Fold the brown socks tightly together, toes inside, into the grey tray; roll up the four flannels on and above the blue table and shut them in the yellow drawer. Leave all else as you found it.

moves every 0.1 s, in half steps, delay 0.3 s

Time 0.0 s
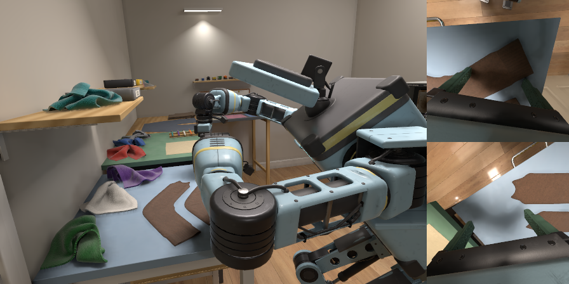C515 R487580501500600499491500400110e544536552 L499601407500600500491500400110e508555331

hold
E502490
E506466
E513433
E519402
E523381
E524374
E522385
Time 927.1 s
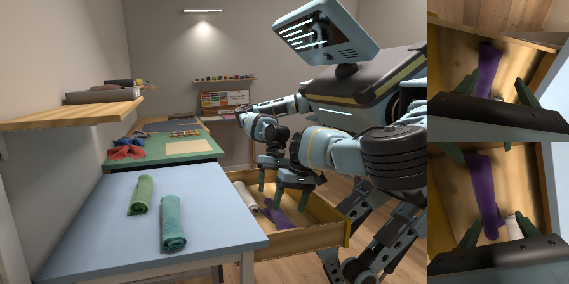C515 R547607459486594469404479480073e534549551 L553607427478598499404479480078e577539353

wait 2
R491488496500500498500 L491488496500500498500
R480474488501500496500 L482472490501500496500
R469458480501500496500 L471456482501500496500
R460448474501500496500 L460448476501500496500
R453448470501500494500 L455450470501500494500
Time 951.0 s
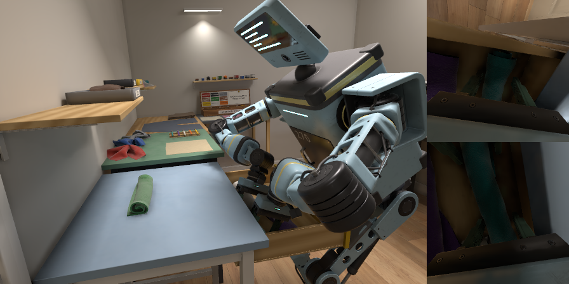C515 R522626452465587465411457482064e503564538 L530627422460592495410460482067e550555350

R519474508501500494500e492482500 L514476509501500496500
R516472509501500494500 L514472513501500496500
R512470513501500494500 L511472515501500494500
R509470514502500490500 L507472514502500492500e484480509
R507472516502500488500 L507470514502500490500
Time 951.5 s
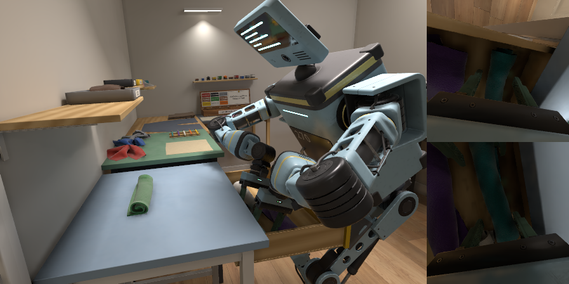C515 R526621454471589466409463481064e502562538 L533621424464593496409464481067e549553350

R505472517502500490500 L507470516502500490500
R505472517502500490500 L507470518502500490500
R504474519502500490500 L505470517502500490500
R505476517502500490500 L503474515502500492500
R503482515502500492500 L502482511501500494500
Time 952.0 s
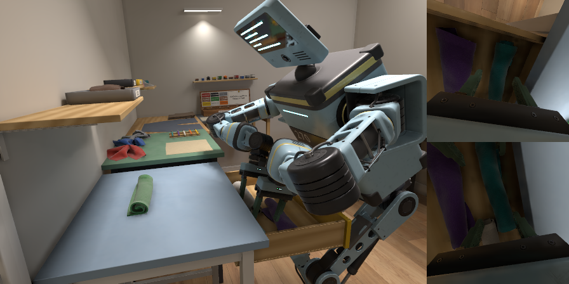C515 R528612459480592468406472481064e500556543 L535612428473596497406473481067e545547353

R500490508 L503488507
R502496502
L500500502
R500500500
hold
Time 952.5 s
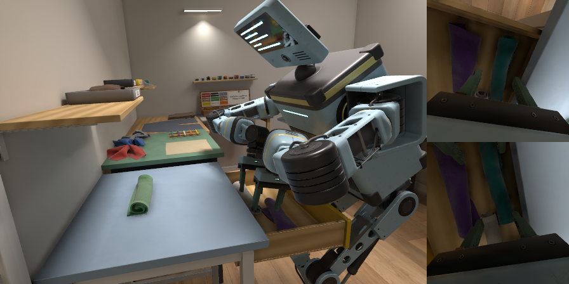C515 R529608462484594469405478480064e500553547 L536608431477597498405477480067e543545355

hold
R498486508502500498503 L497486505502500498503
R495470515503500496506 L493468513505500497504
R487452522503500495500e495454525 L488452520507500493500
R478442526506502493500 L479442522507502493500
R463442521507502493500 L463444519509502496500
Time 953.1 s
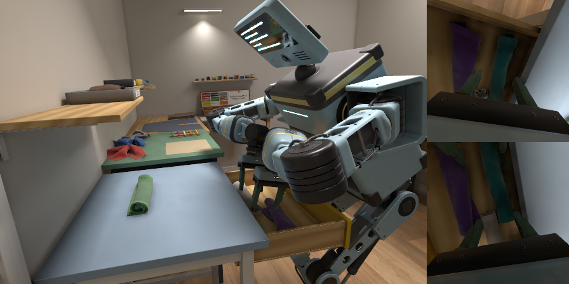C515 R529606463485594470404479480070e500552547 L535605432478597499404478480071e542545355

R450452516509500496504 L448452514509502498503e499464496
R436464512508500500500 L437464510508502500500
R429472510505502503500 L429474508508502502500
R429480510505502503500 L427480506507500504500
R427484510505502503500 L427484506505500503500
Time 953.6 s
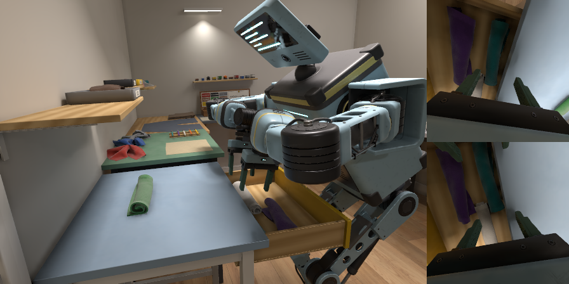C515 R519592468489596475403484479074e499540555 L526592436482598507403483480074e541536356

R425486507504500503500 L425486505505500503500
R425488509504500503503e502484509 L425488505505502503503
R425492509505502503500e500484500 L425492505505502503500
R423494509505502503500e499490496 L424494505505500505503
R423496507504500503500 L424496505505500505500
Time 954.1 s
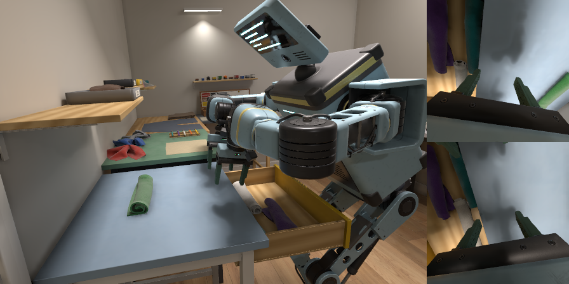C515 R499587471487597480404483480075e500535559 L505587438480597513404483480074e540534357

R423498507503500505500 L424498505
R424500503 L424500501503500505500e483498525
R424502501503502505500 L425502499e485500524
R425502499 L423502497501502504500e485502525
R423502497501500504500 L423502497503502505500e484504527
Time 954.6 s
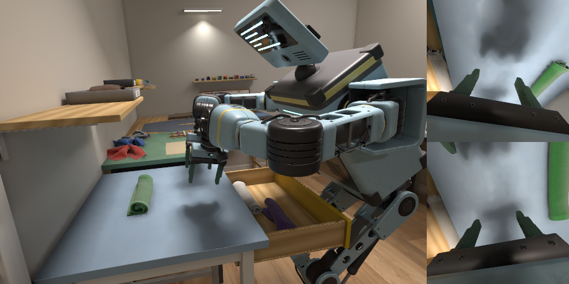C515 R478586473484597484404481480077e500533558 L485586440478596517404481480078e536535362

R424502495501500504500 L424502495503500505500
R426502493503502505500 L425504495501500504500
R426504493503502505500 L426504493501500504500
R424506493501500504500 L424506493501500504500
R424510491 L424512491
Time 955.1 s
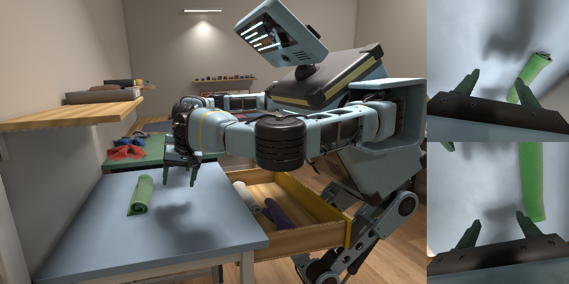C515 R457586472481597486404478480077e498533552 L463586439474595520404478480078e531535370

R429514490 L429516490
R443516490 L443514490
R461512492 L461510492
R480506496 L480506496
hold
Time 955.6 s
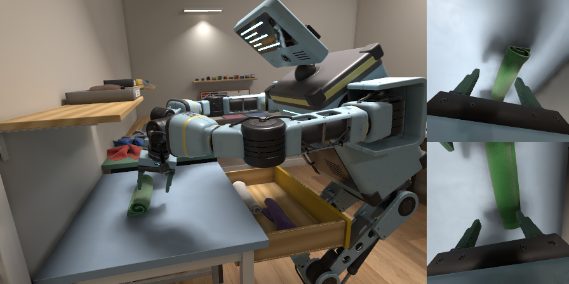C515 R435590469479597487405477480077e496535536 L442590436473594521405477481078e525538387

hold
hold
R494502499 L492500500
R489502496 L485502501
R481506494 L479506502
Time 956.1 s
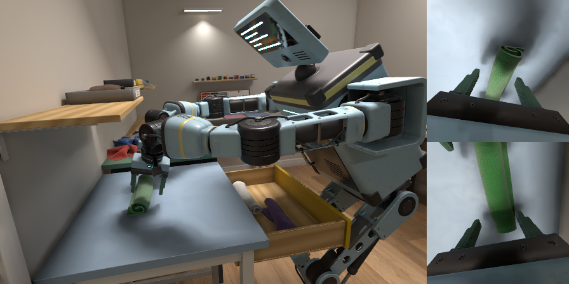C515 R433590469479597487405476480077e496535534 L440590436472594520405476480078e524538389

R476508495 L475510501502500498500
R481516494500500498500 L477516503
R486520497 L483522503
R492526498 L492526500
R496528499 L498528500
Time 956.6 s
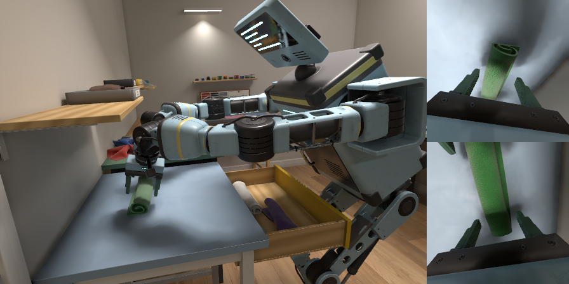C515 R429592468479597487405477480077e496536529 L435592436473594522405477480078e522539396

R500524500 L500524500
R500516500 L500516502
R500508502 L500508500
hold
R500500500
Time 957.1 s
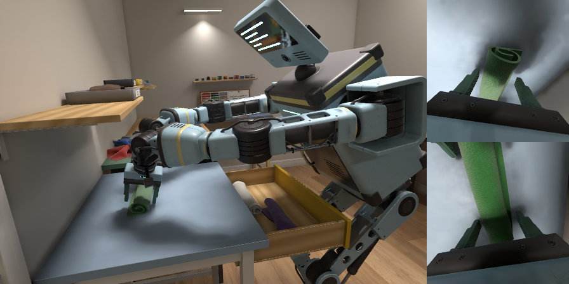C515 R427599467479597487405477480077e497539525 L433599436473594522405477480078e522542402

hold
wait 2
R500500500500500500497 L500500500498500500497
R500500500500500500497
R500502500500500500495 L500500500500500500494
L500502500
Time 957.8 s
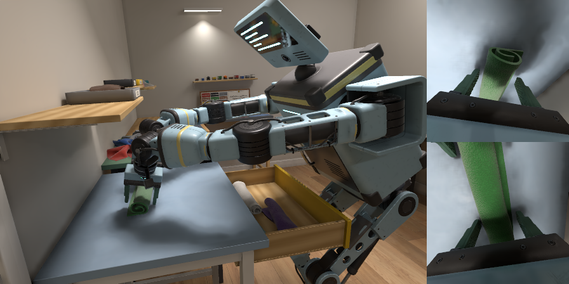C515 R427599467479597487405477480077e497540525 L433599436473594521405477480077e522542402

R500502500500500500494 L500502500500500500494
hold
R500502500500500500493 L500502500500500500494
hold
R500502500500500500490 L500502500500500498494
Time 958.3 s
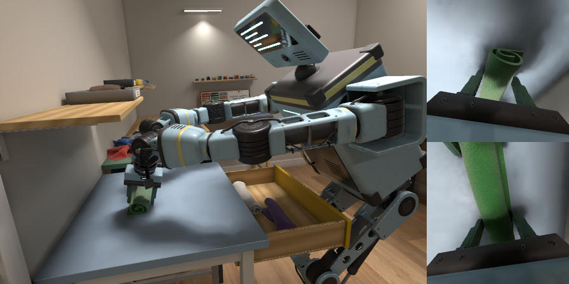C515 R427599467479597487405477480063e497540525 L433599436473594521405477480063e522542403

R500502500500500500490
R500502500500500500497 L500500502500500500490
R500502500 L500502500500500500490
R500502500500500500492 L500504500500500500496
hold
